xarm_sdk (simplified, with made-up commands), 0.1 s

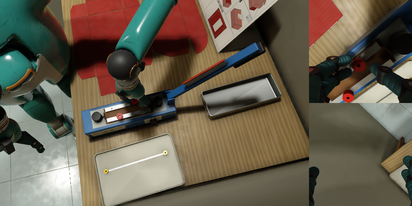R 391 -91 286, 21 -43 -88, -27 84 -48, 126, tips 0 -75 146, 12 74 147, -12 74 147. L 362 254 105, 1 0 -100, 91 41 1, 27, tips 0 23 146, 12 -22 147, -12 -21 147. Base. Camera 643 172 829, -30 17 -94, 58 81 -5
right.set_servo_cartesian([391.3, -90.8, 285.9, -151.5, 3.1, -160.3])
right.set_gripper_position(850)
right.move_thumb(0.0, -74.9, 145.6)
right.move_index(11.5, 73.6, 146.7)
right.move_middle(-11.5, 73.6, 146.7)
left.set_servo_cartesian([361.8, 254.0, 104.7, 179.4, 0.1, 114.5])
left.set_gripper_position(183)
left.move_thumb(0.0, 22.9, 145.6)
left.move_index(11.5, -21.6, 146.7)
left.move_middle(-11.5, -21.0, 146.7)
base.move(0.0, 0.0, 0.0)

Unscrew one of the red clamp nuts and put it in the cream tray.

right.set_servo_cartesian([391.4, -90.7, 284.8, -151.5, 3.0, -160.3])
left.set_servo_cartesian([362.2, 253.0, 104.3, 179.6, -0.1, 87.1])
left.set_gripper_position(174)
left.move_thumb(0.0, 22.1, 145.6)
left.move_index(11.5, -21.1, 146.6)
left.move_middle(-11.5, -20.9, 146.6)
base.move(-0.1, 0.0, 0.0)
